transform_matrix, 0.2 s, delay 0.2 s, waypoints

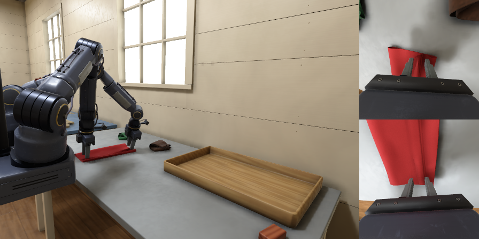R 320 153 833, 1 20 -98, -6 -98 -20, 30. L 574 129 834, 2 34 -94, -5 -94 -34, 30. Base. Camera -101 -921 1208, 71 68 -17, 70 -72 3
right matrix: 0.998 -0.057 0.008 0.320 -0.057 -0.978 0.202 0.153 -0.004 -0.203 -0.979 0.833; gripper: 0.030
left matrix: 0.998 -0.053 0.022 0.574 -0.057 -0.940 0.337 0.129 0.003 -0.337 -0.941 0.834; gripper: 0.030
base: 0.000 0.000 0.000

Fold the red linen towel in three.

right matrix: 0.999 -0.053 0.006 0.322 -0.053 -0.989 0.139 0.157 -0.001 -0.139 -0.990 0.842
left matrix: 0.999 -0.051 0.014 0.572 -0.053 -0.966 0.254 0.135 0.001 -0.254 -0.967 0.842
